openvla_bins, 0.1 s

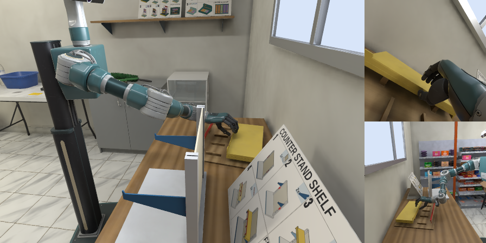R 240 47 1056, 63 77 9, 70 -50 -51, 26, tips 15 26 124, 21 67 125, 4 68 126, -12 68 122, -27 70 109. Base. Camera 541, -3 -92 -40

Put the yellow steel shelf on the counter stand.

128 132 130 128 128 128 69 128 128 128 128 128 128 128 128 128 128 128 128 128 128 128 128 128 128
